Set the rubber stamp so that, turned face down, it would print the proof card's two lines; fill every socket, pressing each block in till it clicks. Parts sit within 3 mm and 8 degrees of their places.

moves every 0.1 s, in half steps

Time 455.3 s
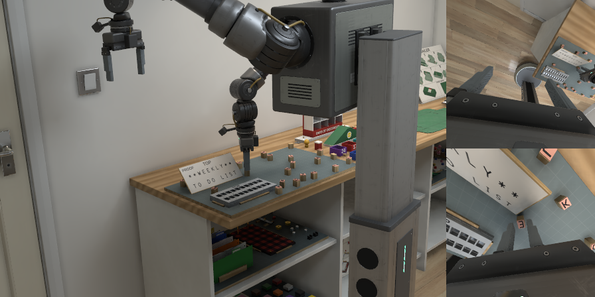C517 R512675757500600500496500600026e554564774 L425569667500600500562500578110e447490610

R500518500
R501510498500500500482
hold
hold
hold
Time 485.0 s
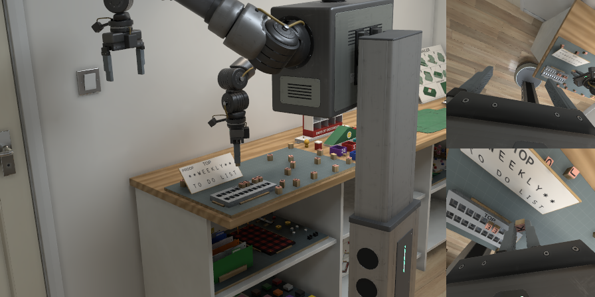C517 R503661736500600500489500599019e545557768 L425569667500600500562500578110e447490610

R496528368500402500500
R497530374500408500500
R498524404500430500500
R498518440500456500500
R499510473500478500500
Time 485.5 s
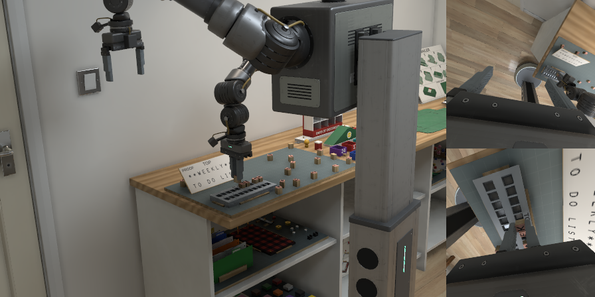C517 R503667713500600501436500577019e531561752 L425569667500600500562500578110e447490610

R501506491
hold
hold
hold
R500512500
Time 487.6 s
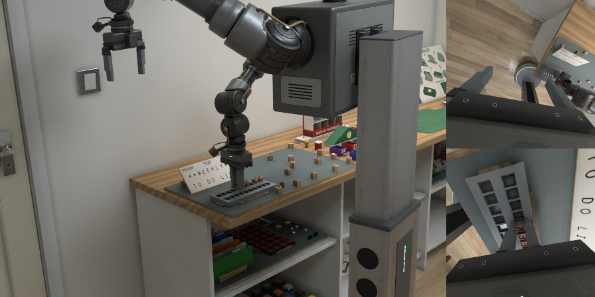C517 R502675711500600500434500575019e531566749 L425569667500600500562500578110e447490610

R500500500
R500500500500500500500
hold
R503496499
R502482501
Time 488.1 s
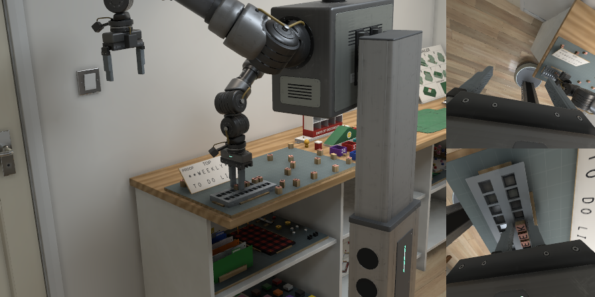C517 R503675711500600500434500575030e531566749 L425569667500600500562500578110e448490610

R502470504500502500500
R510466514500510500500
R524476529500526500500
R549486556500552500500
R573494581500574500500
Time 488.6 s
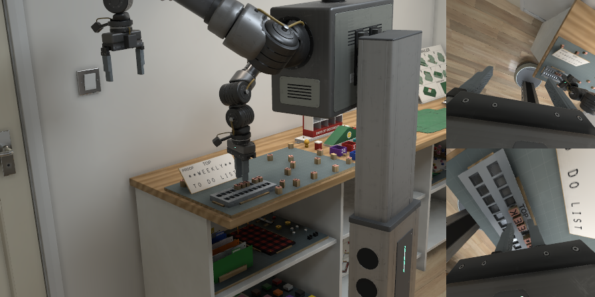C517 R509669719500600500454500589030e535562757 L424569667500600500562500578110e447490610

R587500599500588500500
R593502605500594500500e608504594
R594502606500596500500e615498587
R591500604500594500500
R591500604500596500500
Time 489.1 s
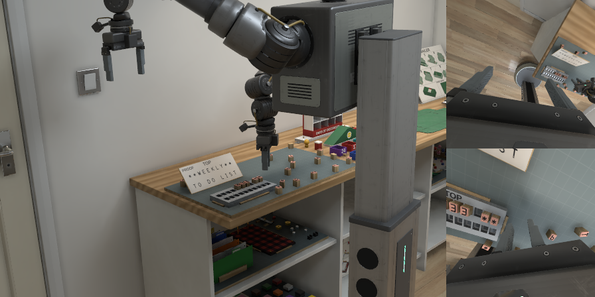C517 R531669744500600500531500595030e562563779 L425569667500600500562500578110e447490610

R591500604500594500500
R593500608500596500500
R593500605500594500500
R593500605500596500500e620484527
R590500606500596500500
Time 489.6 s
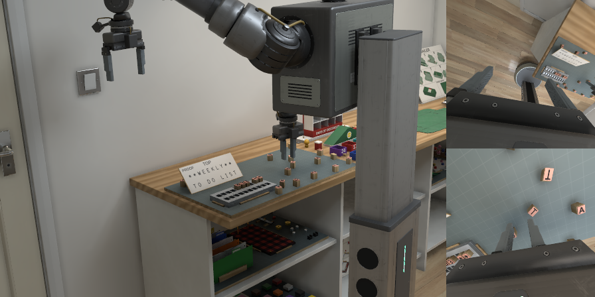C517 R554669770500600500590500543030e594561790 L425569667500600500562500578110e447490610

R590498606500596500500
R591500604500594500500
R592500607501596498500
R591500604500594500500
R590502603500592500500
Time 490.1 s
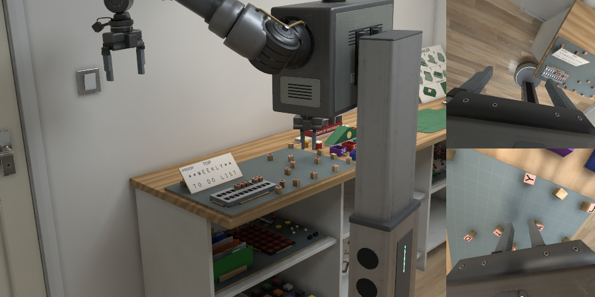C517 R576669796500600500593500464030e620559790 L425569667500600500562500578110e448490610

R584504594500586500500e554492491
R563508570501566498500
R542506548501544498500
R519506522500520500500
hold
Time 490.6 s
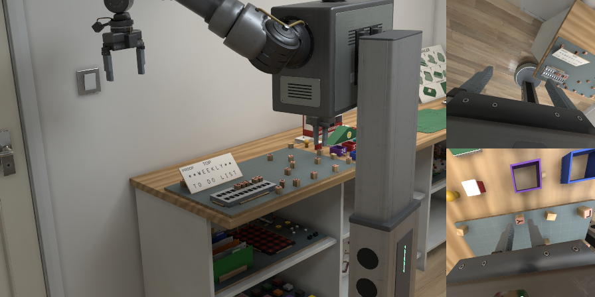C517 R588670809500600499570500429030e628558789 L425569667500600500562500578110e447490610

hold
hold
hold
R499516502
R499530502500496500500
R501536503
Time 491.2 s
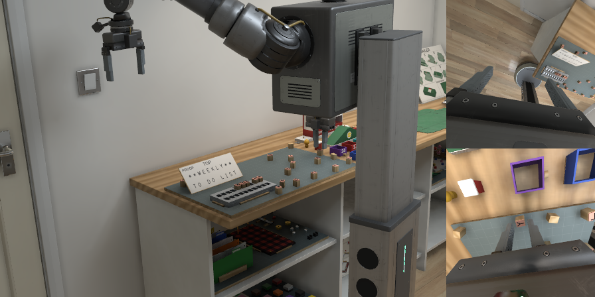C517 R588673809500600500571500430030e626560789 L425569667500600500562500578110e447490610

R500528500
R500518500
R500508500502500501480
R500502500
hold
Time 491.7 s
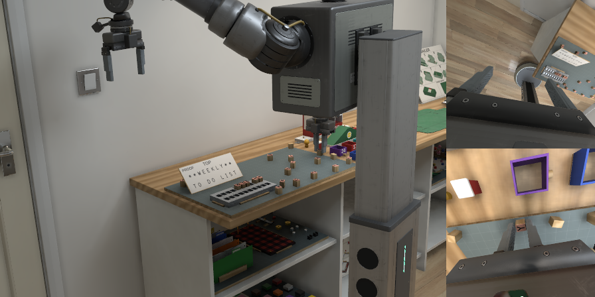C517 R588677809500600500572500430020e625562788 L425569667500600500562500578110e447490610

hold
hold
hold
R500496500
R500474500
R499448497
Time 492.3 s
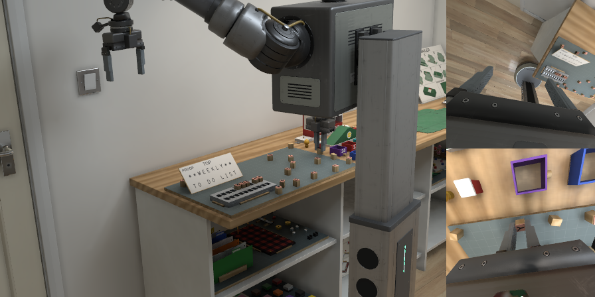C517 R588676809500600500572500430019e626561788 L425569667500600500562500578110e447490610

R489440488
R476448471
R451470444
R429488420498502499500e460500509
R415500405e437510510
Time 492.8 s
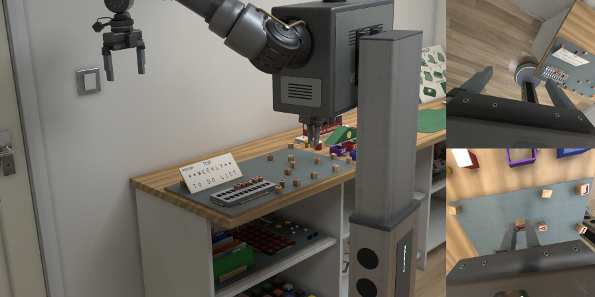C517 R577666797500600500571500430019e626557789 L425569667500600500562500578110e447490610

R411500400e428512509
R410500397500502500500
R410500397
R412500398500502500500
R409500396
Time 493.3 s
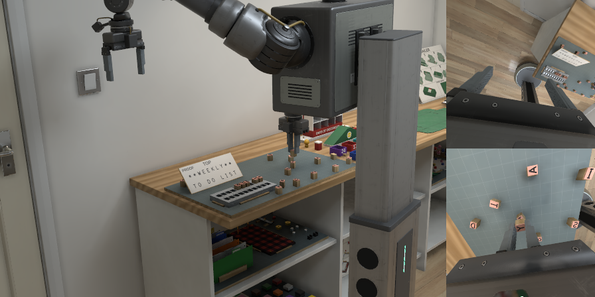C517 R555666773500600500570500429019e606562790 L425569667500600500562500578110e447490610

R410500397498502499500e385524484
R409500399e381522476
R409500399500502500500e379520468
R409500396500504500500
R410500397
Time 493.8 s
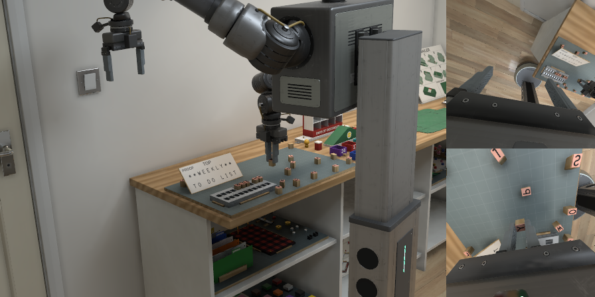C517 R533666748500600500569500427019e577568784 L425569667500600500562500578110e448490610

R410500397500502500500
R410500397
R410500397499502502500e391512425
R410500397e391500418
R410498397500502500500e391490408
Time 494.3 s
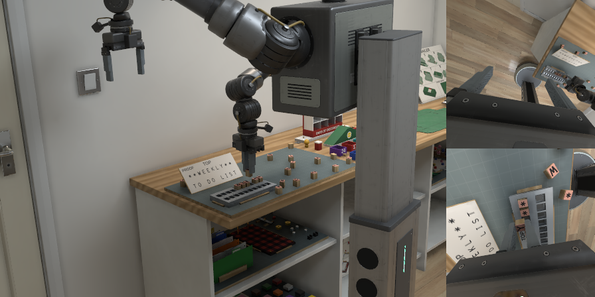C517 R511666723500600500568499426019e549572767 L425569667500600500562500578110e448490610

R412500398502502501500e400494402
R416502406502502501500e417502402
R438508428500502500500e446508424
R460508453e467506449
R482506480
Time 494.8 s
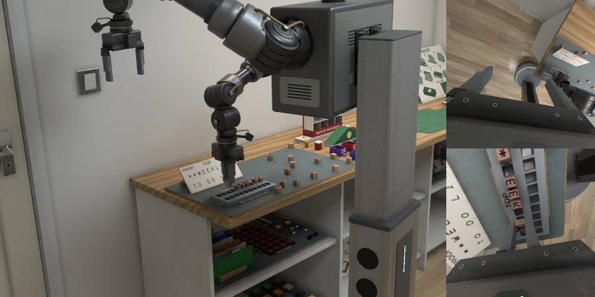C517 R495668705501600500566500425019e531572746 L424569667500600500562500578110e447490610

hold
hold
hold
hold
R500514500
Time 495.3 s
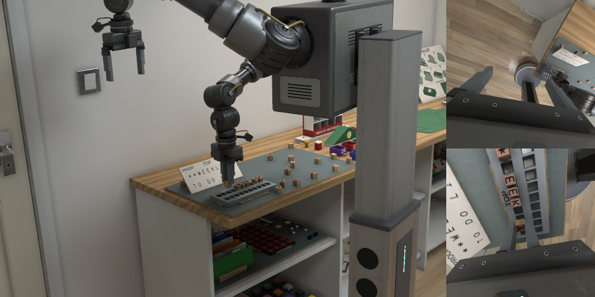C517 R495668705500600500566500425019e531572745 L425569667500600500562500578110e447490610

R501526503
R503532502
R502524501
R498518499
R498514499
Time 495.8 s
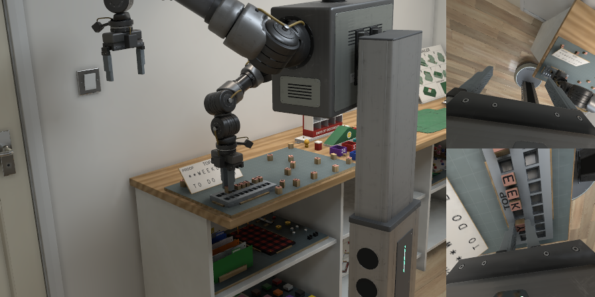C517 R495674705501600500566500425019e531576744 L425569667500600500562500578110e447490610

R498514499
R500516500
R500516500
R500518500
R500520500
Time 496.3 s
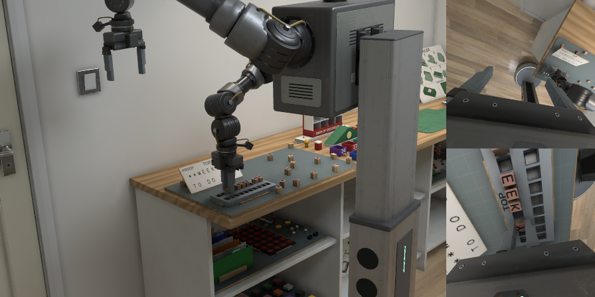C517 R495675705500600500566500425019e531577743 L425569667500600500562500578110e447490610

hold
hold
R500510500500502500510
R500502500500502500511
R500500500
R499490502
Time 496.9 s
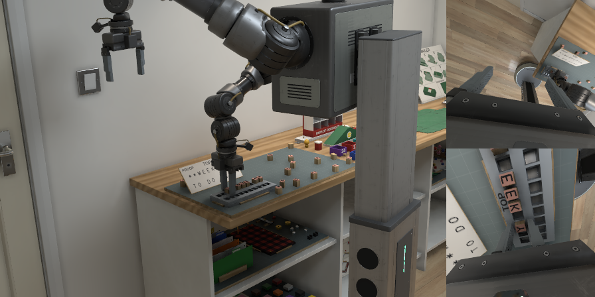C517 R495675705500600500566500425030e531577743 L424569667500600500562500578110e448490610

R502480501
R503470499500498500500
R509468504498488499500
R519474508499474497500
R536484518496448495500
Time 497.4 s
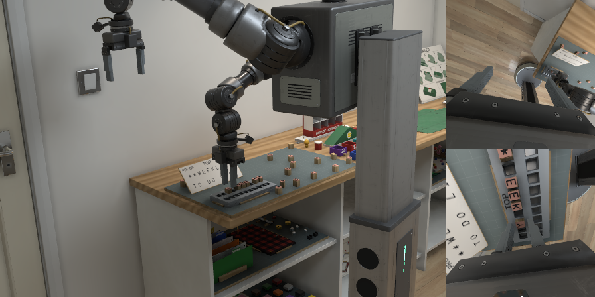C517 R496670705501600500570499428030e532573746 L425569667500600500562500578110e447490610

R556494524496426492500e514474536
R570498529494412491500e518470541
R572496530491408492500
R572496530490406490500
R572498530488404492500
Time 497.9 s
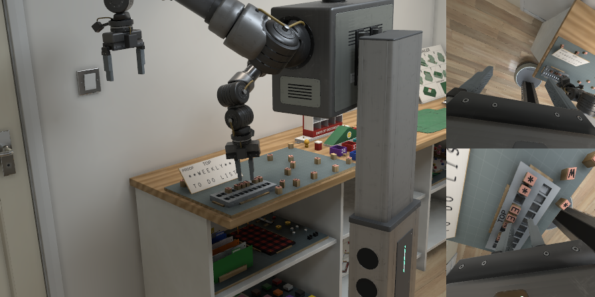C517 R512668712509600497599491494030e536567756 L425569667500600500562500578110e448490610

R572498530486406493500
R573500531483406493500
R572500530483406493500e523476533
R573500531482404495500e525478531
R569502530482408495500e537498535
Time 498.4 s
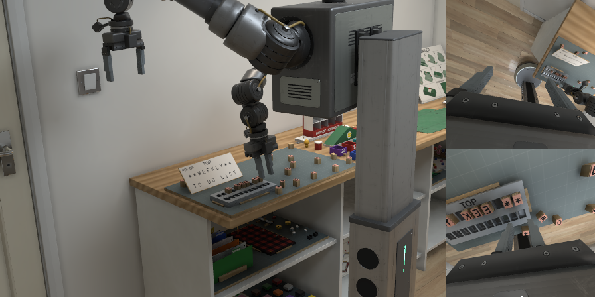C517 R530668719517598494572491569030e543562765 L425569667500600500562500578110e448490610

R566506528479414495500
R550512520483434496500
R534512514489458498500e521510515
R515508506496480499500e514514507
R506502502498492499500
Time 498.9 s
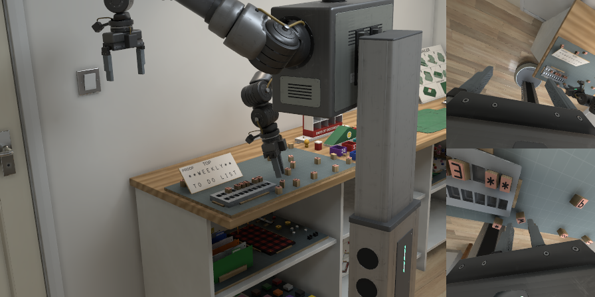C517 R541670724523597493531500595030e550565770 L425569667500600500562500578110e447490610

hold
R498500499
hold
R500508500
R504524501500496500500
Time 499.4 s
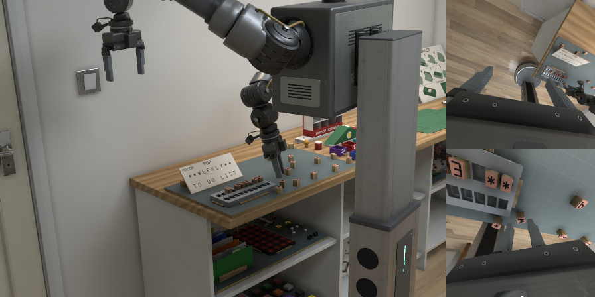C517 R541671724523597493530500595030e550565770 L425569667500600500562500578110e448490610

R508532498500494500500
R508532498e509530497
R506522499e514530500
R504514501e516526501
R503506499500500500480e511514502
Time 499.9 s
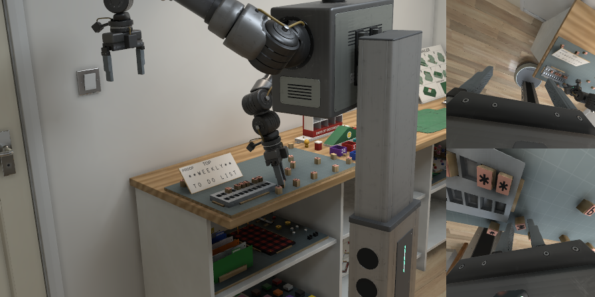C517 R542677724523597493528500596030e552572769 L425569667500600500562500578110e448490610

hold
hold
hold
hold
R500500500
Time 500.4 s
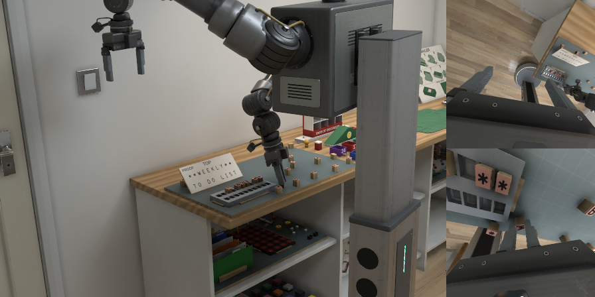C517 R542677724524597493528500596019e552573769 L425569667500600500562500578110e448490610

R500486500
R500458500
R496440499502506501500
R491442499503516502500
R482460498507538505500
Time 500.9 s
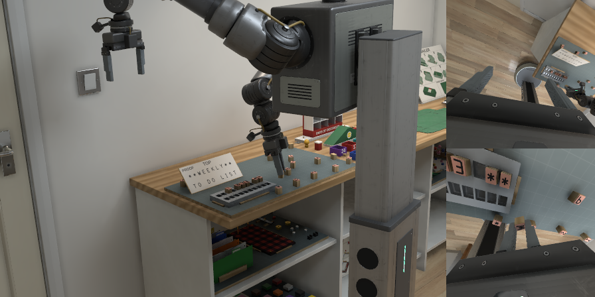C517 R541667724522597493535499594019e552567771 L425569667500600500562500578110e447490610

R472480498509564508500
R462494498510584510500
R459502496509592508500
R455500495506596509500e517512507
R456500497503596509500e519512508
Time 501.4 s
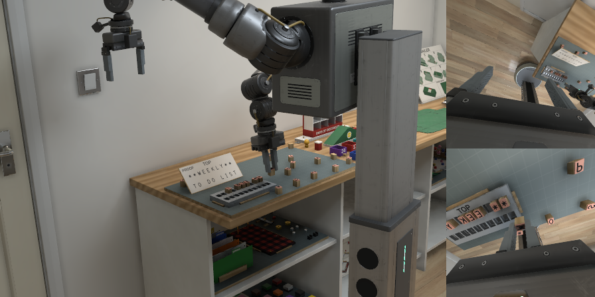C517 R532665723508599489588498547019e556568774 L425569667500600500562500578110e448490610

R453500497502598508500e519512508
R456502497499598509500
R455500495495598507500
R457500495491596506500
R456500497489594505500
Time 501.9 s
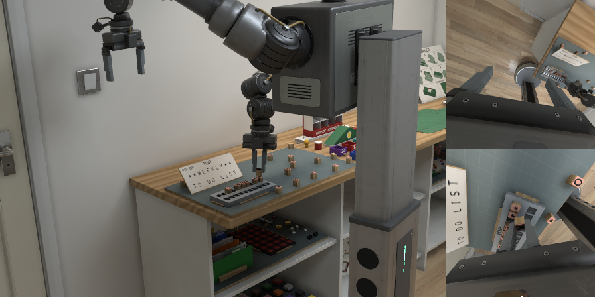C517 R521665722492599486595503467019e561572775 L425569667500600500562500578110e447490610

R458504498487592505500
R463506497487580505500e519524501
R475508497489556502500
R486506500493532503500
R494504501
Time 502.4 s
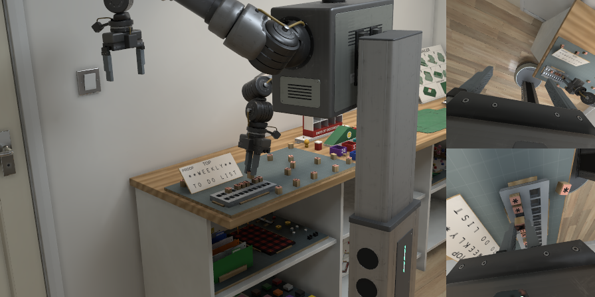C517 R514667722482597484567500425019e565578775 L425569667500600500562500578110e448490610

hold
hold
R501514498500500500500
R501526498500502500500
R503530499
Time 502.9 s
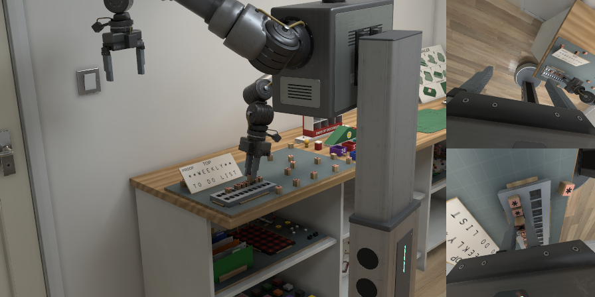C517 R514670722481597484566500425019e566580775 L425569667500600500562500578110e448490610

R502524501
R500518500
R499514497
R498514499
R500516500
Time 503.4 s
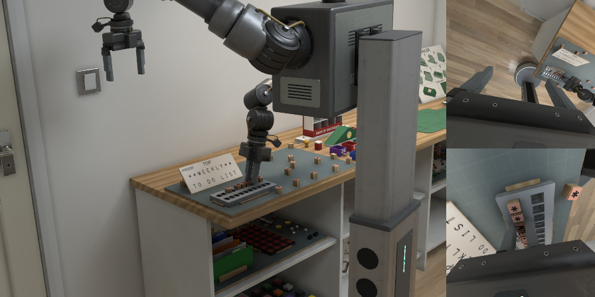C517 R514674721481597484566500425019e567583773 L425569667500600500562500578110e448490610

R500514500
R500514500
hold
R500516500
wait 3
R502508501498500499510
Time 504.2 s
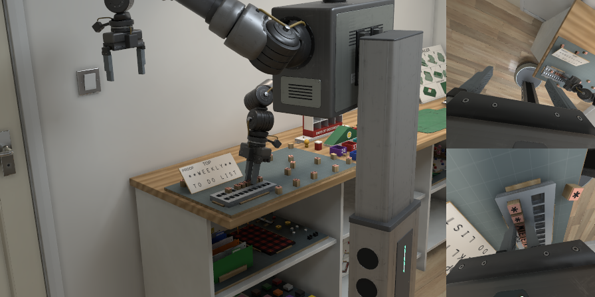C517 R514675721481597484566501425019e567583773 L425569667500600500562500578110e447490610

R502502501498500499511
R502500501
hold
hold
R501496498
